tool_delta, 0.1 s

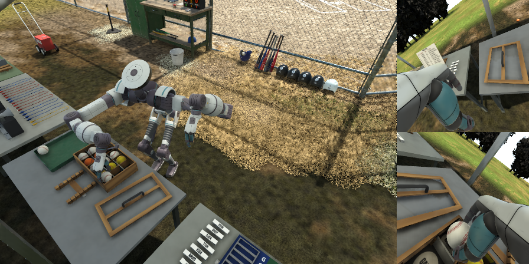R -644 1247 964, 1 100 -1, -28 -1 -96, 43, tips 21 14 153, 21 100 154, 9 56 79. L -61 1015 1058, 1 100 0, 23 0 97, 50, tips 21 -10 153, 21 -106 155, 9 -54 93. Base. Camera 1355, -1 67 74, 100 1 0

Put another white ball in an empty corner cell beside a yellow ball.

R500501499500500500486t500501500i500499500m500500500 L500500500500500500501t500500500i500500500m500500500
